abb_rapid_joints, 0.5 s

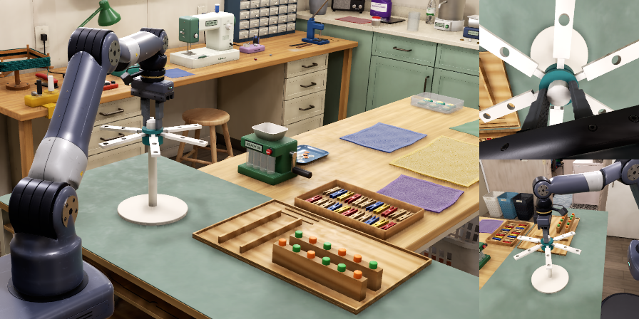R joints -26 47 45 0 89 -166, 581 255 265, 0 0 -100, -21 98 0, 31. Torso joints 581. Base. Camera -689 -1161 869, 71 61 -35, 66 -75 4
MoveAbsJ [-26.0,46.6,44.9,0.1,88.6,-166.0], vmax, fine, tool0;
g_MoveTo 30.7;
Set_torso [581.3];
Set_base [0.0,0.0,0.0];

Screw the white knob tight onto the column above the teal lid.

MoveAbsJ [-26.0,46.8,44.6,0.0,88.8,-144.7], vmax, fine, tool0;
g_MoveTo 0.0;
Set_base [0.0,-0.2,0.0];
